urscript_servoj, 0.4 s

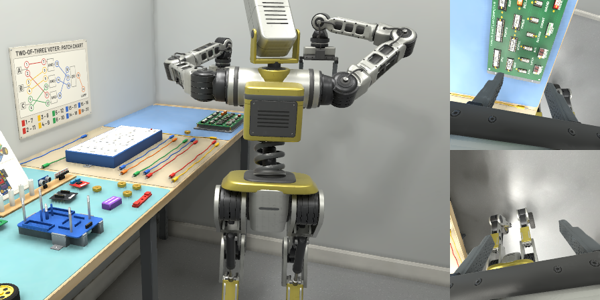R joints 133 49 -97 119 -53 99 -108, 310 -171 267, 0 -1 -100, 0 -100 1, 110. L joints 92 32 -76 71 -94 104 -155, 545 203 155, 1 0 -100, -24 -97 0, 70. Torso joints 324. Base. Camera -1455 47 536, 95 7 -30, 8 -100 2
servoj([2.3260, 0.8505, -1.6867, 2.0768, -0.9178, 1.7337, -1.8924]) # right
rq_move(0) # right
servoj([1.6103, 0.5509, -1.3282, 1.2313, -1.6355, 1.8222, -2.7109]) # left
rq_move(93) # left
set_torso([0.324])
set_base([0.000, 0.000, 0.0000])

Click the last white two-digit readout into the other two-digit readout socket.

servoj([1.6085, 0.5603, -1.3268, 1.2387, -1.6335, 1.8259, -2.7122]) # left
set_base([0.000, 0.000, -0.0001])
